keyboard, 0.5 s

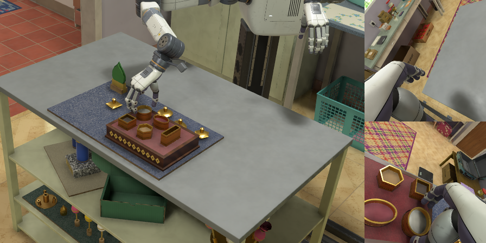R -61 989 1592, 0 100 -1, -83 0 -55, 62, tips 15 8 125, 24 85 126, 6 85 126, -10 42 59, -22 40 54. L 495 797 1768, 0 100 0, -17 0 99, 96, tips 15 12 123, 21 -106 124, 4 -106 125, -13 -107 122, -28 -104 102. Base. Camera 1087, 4 55 84, 100 -7 0

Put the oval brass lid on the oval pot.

R> d2 r4 x8 thumb 0 6 0 index -1 -6 0 middle 0 -7 0 ring 0 -1 5 little 0 -1 4
